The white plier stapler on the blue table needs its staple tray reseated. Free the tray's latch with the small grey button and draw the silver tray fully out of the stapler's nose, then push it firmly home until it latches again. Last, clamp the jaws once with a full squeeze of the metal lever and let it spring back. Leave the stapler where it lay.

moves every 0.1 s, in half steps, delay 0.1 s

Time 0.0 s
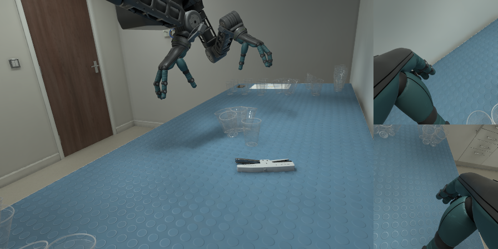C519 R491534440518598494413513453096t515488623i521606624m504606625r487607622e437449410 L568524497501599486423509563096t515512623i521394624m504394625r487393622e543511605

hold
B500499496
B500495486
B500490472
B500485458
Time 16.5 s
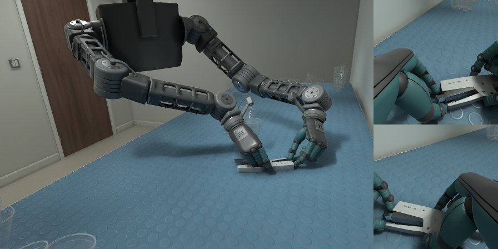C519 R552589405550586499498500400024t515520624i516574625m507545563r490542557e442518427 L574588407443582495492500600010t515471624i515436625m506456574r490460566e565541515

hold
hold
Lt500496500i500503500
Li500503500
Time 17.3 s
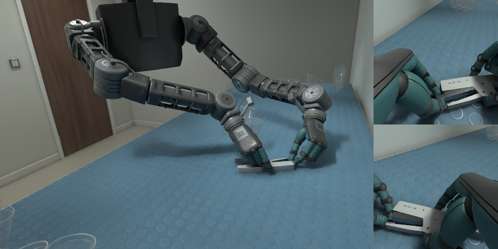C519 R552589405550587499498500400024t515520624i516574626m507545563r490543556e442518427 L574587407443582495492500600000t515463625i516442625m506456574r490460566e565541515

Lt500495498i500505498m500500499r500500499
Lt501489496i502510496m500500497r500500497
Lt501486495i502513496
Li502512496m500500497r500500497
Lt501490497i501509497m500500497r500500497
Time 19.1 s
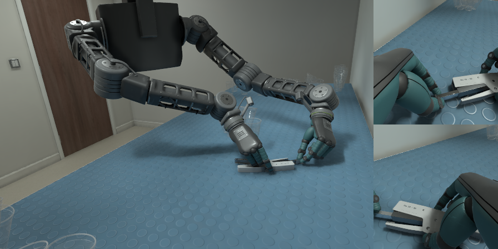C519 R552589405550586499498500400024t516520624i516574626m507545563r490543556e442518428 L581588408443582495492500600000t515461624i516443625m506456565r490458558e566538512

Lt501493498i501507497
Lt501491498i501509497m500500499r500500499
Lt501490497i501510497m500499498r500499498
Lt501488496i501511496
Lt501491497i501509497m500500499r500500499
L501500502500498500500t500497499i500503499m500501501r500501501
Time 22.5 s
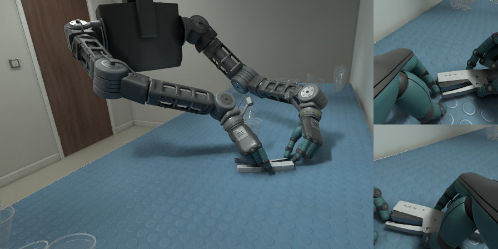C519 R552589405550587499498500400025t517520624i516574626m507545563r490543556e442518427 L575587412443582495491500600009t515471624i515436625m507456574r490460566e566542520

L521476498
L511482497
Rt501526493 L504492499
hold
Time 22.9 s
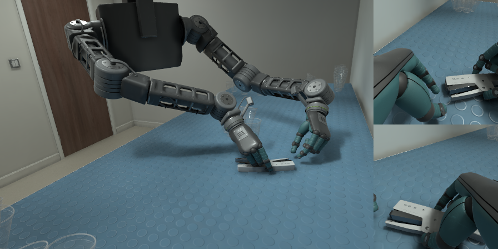C519 R552589405550586499498500400025t517520624i516573626m507545563r490543556e442518428 L579583412443582495491500600009t515471624i515436625m507456574r490460566e567540519

L500500500
hold
Rt501513497i501486497 L498498499t500512500i500488500
Rt501500500i500499500 L490496499t500524500i500476500
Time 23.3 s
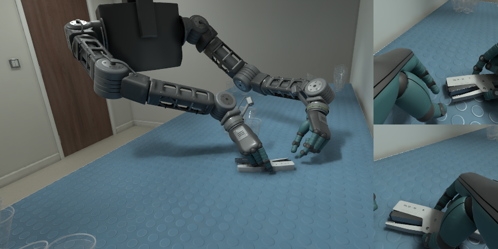C519 R552589405550587499498500400025t516520624i516574626m507545563r490543556e442518428 L579583412443582495491500600010t515471624i515436625m507456574r490460566e567540519

Rt500498500i500502500 L478492498501502498500t500528500i499472500
R498500501t500496500i500504500 L462488496501504496500i500481500
R491500502500504500500t500490500i500510500m500499503r500499502 L448484492501504496500
R481498503500506500500t500485500i500516500m500499507r500499505e493492490 L438484491499506496500e497506512
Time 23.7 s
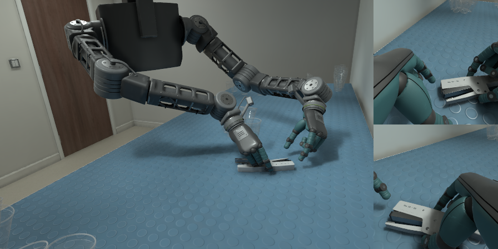C519 R552589405550586499498500400030t516516624i516577626m507545563r490543556e442518427 L573581411444583496493500600052t515499625i515407626m507456574r490460566e566542521

R472498505500508500500t499489500i500512500m500498507r500499505e488482482 L430486491499508496500
R463498506499508502500i500505500m500499507r500499506e481482478 L429488493500508494500
R460498510500508500500t499499500m500500505r500499505 L428494490502508494500
R455498512500506500500r500499504 L427500492500508494500
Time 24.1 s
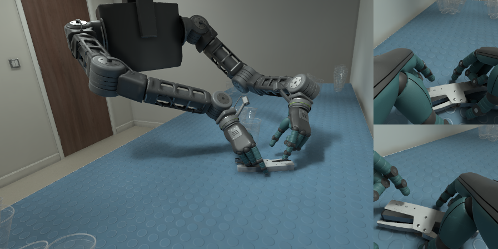C519 R546588406550587496492500400048t515504624i516590626m507543571r490541562e438516423 L560579410447585499498500600054t515501624i515407626m507456574r490460566e565543522

R454498514500504500500m500501502 L429510493500510494500
R457500513 L434522492500510492500
R464502511r500500501 L444530493500510492500
R471502507 L456532494500510494500
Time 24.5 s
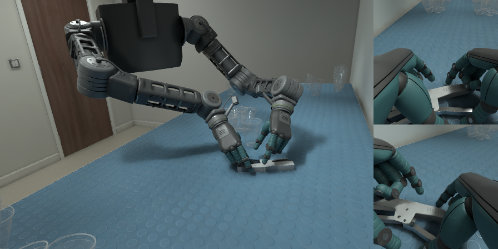C519 R537588409550586495490500401048t515504624i516590626m507544574r490540565e431516420 L546582408452588502504500600054t515501624i515407626m507456574r490460566e562546520

R482502505 L474528497499508496500
L486520498
L494512498501502498500
L498506499
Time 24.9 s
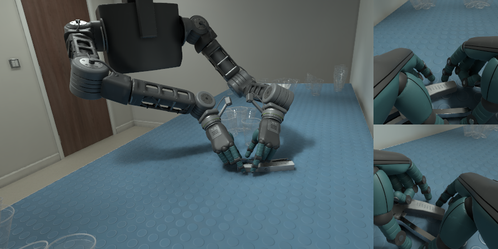C519 R534588410550587495490500401048t515504624i516590626m507544574r490540566e429516419 L541587408454589504509500600054t515501624i515407626m507456574r490460566e560547519

hold
hold
hold
R498500499t500505500i499497500 L499500502t500495500i500503500
L498500501
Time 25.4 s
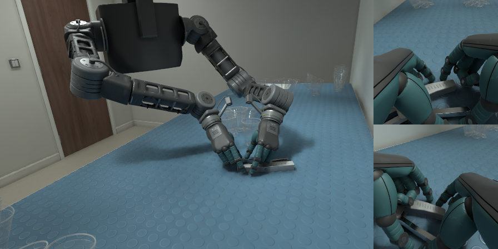C519 R534588410550587495490500401047t515504624i515589626m507544574r490540566e429516419 L541587408455589504509500600053t515500624i515407626m507456574r490460566e560547519

R499500498 L498500499t500495500
R499500496t500504500i500497500 L499500498t500495500i500503500
R500500494t500504500 L499500496t500495500
R500500494t500504500 L499500496i500503500
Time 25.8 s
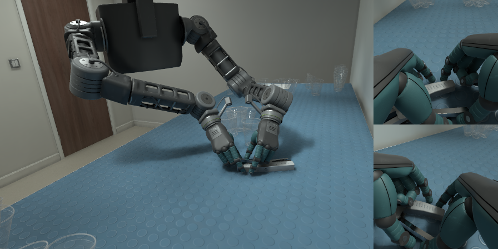C519 R534588409550587495490500401040t515510624i515585626m507544574r490540566e429516419 L540587408455589504509500600045t515493624i515411626m507456574r490460566e559547519

R500500492t500499500i500497500 L500500494t500496500i500503500
R500500492 Lt500496500
R500500492i500497500 L501498496t500496500i500503500
Ri500497500 L501500496t500496500i500503500
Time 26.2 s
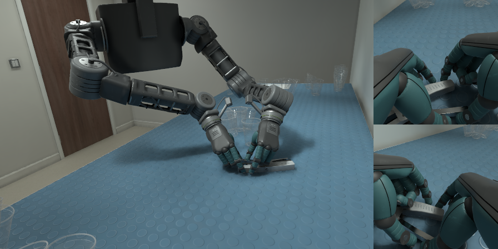C519 R534589408550587495490500401040t515508624i515582626m507544574r490540566e429515419 L540587407455589504509500600039t515489624i515414626m507456574r490460566e559547518

R501502496i500496500 Lt500497500i500503500
Ri500500499 L499500498t500497500i500503500
R501502498t501513499i501489498m500500499r500500499 L499500498t500502500i500504500
Rt501526497i502477496m500500497r500500497 L499502498
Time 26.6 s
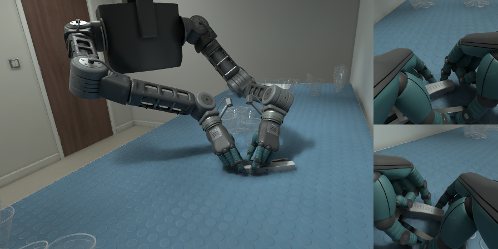C519 R534589407550587495490500401038t515509624i515581625m507544574r490540566e429515419 L540587406455589504509500600036t515487624i515417626m507456574r490460566e559547518

R501502498t503536493i504467492 Lt500494500i500504500
Rt502530493m500500497r500500497 L498502499t501479497i501517497m500500497r500500498
Rt502531490i504470489m500500497r500500497 Lt502466492i503530492r500500497
Ri504469489m500500497 Lt500502500i500505500m500500501r500500501
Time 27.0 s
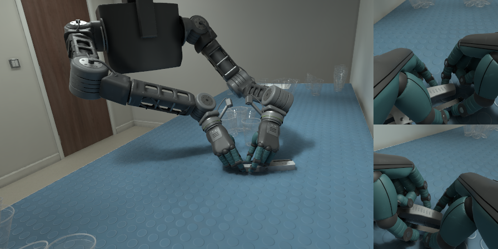C519 R534589407550587495490500401019t516523623i516570624m507544570r490541562e429516419 L540588406455589504509500600022t515479624i515427625m507456572r490460564e559547517

Rt502529491i504469489m500500497r500500497 Lt501494499i501508499m500500501r500500501
Rm500500497r500500497 Lt502481496i503520496m500500498r500499499
R503498503t502530490i492470488m500500497 Lt502463488i505528490r500500497
Rt504532489m500500497r500501497 Lt500463488i504527491m500500497r500500497
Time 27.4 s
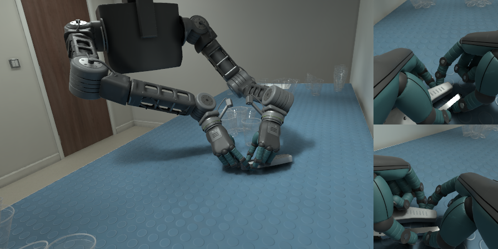C519 R534589406550587494489500401017t515523624i528565625m507544566r490541559e429515419 L541588406455589504508500600023t518481624i516431625m507456571r490459563e559547518

Lt500463488i504529490m500500497r500500497
Rt509531489i503471488m500501498 Li503530489m500500497r500500497
Rm500501498r500501499 Lt502469490i504531488m500500497
R497502503t505516496i503485496m500500499 Lt501484496i501516495m500500499
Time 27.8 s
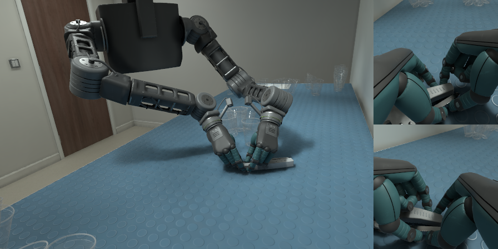C519 R534589406550586495490499400015t514525624i515566624m507545563r490542556e429515419 L540588406455589505510499600018t515477623i517431625m507456567r490460560e559547517

R498502508t499500500i500500501m500499501r500500501 L504496501t501500500i499500500m500500502r500500502
R499500512t498498500i500502500r500499501 L503496503t500502500i497497500
R498500514t499498499i499501499 L505496505t501502500i500498500
R497500512t501493499i500506499m500500503r500499502 L504496507t500507500i500492499m500500502r500500502
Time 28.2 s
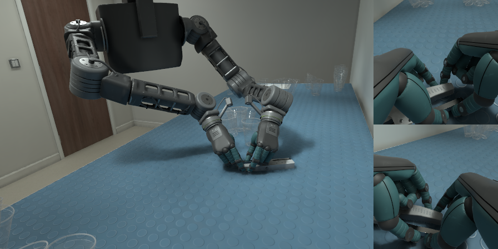C519 R534589408550587495490500400024t513520624i514574625m507544564r490541557e429516419 L540587407455589505509499600027t515483624i516426626m507456569r490460562e559547518

R497500510t501479499i500520499m500500506r500499505 L502496507t500517500i500480499m500500503r500500503
R498498508t502477499i501524499m500500506r500499506 Lt500518500i499479499m500500504r500500503
Rt502481499i502521499m500500506r500499506 L501500502t500515499i499487499
R500494500t501495500i501505500m500500504r500500504 L501498502t500503500i500499500r500500502
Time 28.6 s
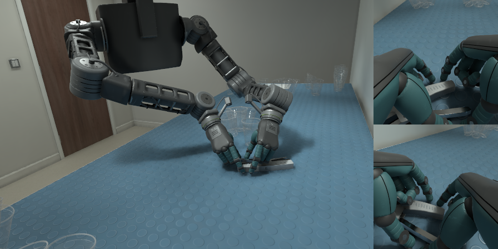C519 R534588410550587495490500401061t515496623i515599625m507544571r490540563e429516419 L540587408455589504509500600056t515501624i515404625m507456573r490460565e560547519

R498490499t500503501i500495501m500500503 L501490502t500497500i500504500
R496478501t499506501 L504478501
R490464499r500500501 L508462502m500500501
R482448497 L515446504
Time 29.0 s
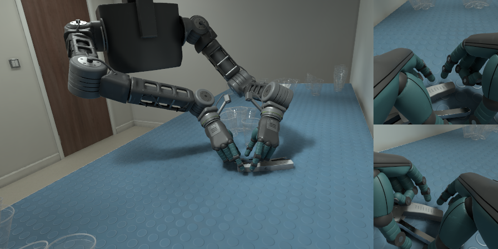C519 R533584410550587495490500401055t515499624i515594626m507544574r490540565e428514418 L541583409455589504509500600051t515498624i515408625m507456574r490460566e561546520

R475434499 L523430506
R469430500e473442472 L529426508
R467436499e474440474 L531432509
R469452498e476456481 L527448508
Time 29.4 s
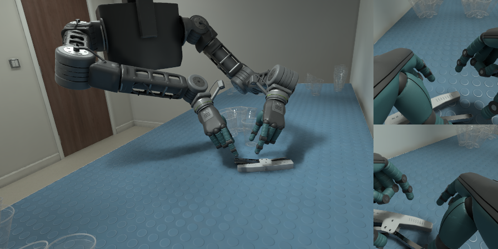C519 R527571410550586495490500401055t515499624i515594626m507544574r490540566e422504412 L547569410455589504509500600051t515498624i515408625m507456574r490460566e566542520

R477470500 L519466505
R487484501 L509484505
L504492501
hold
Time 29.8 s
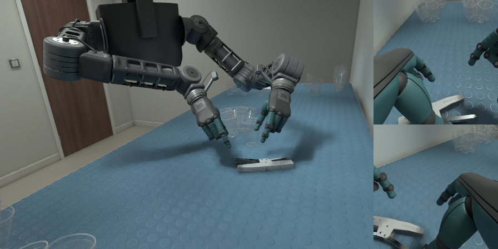C519 R524567410550587495490500401055t515499624i515594626m507544574r490540566e419501411 L549564411455589504509500600051t515498624i515408625m507456574r490460566e567540520

R500500500
hold
L500500500
hold
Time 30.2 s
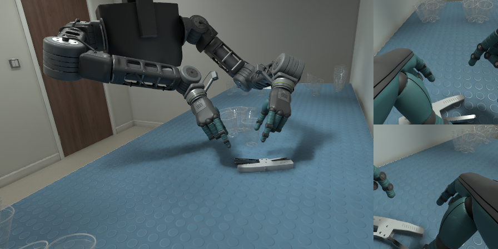C519 R524567410550587495490500401055t515499624i515594626m507544574r490540566e419501411 L549564411455589504509500600051t515498624i515408625m507456574r490460566e567540520

hold
hold
hold
hold
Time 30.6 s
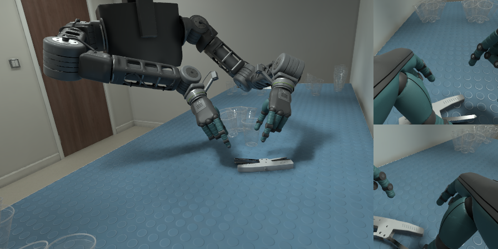C519 R524567410550587495490500401055t515499624i515594626m507544574r490540566e419501411 L549564411455589504509500600051t515498624i515408625m507456574r490460566e567540520

done
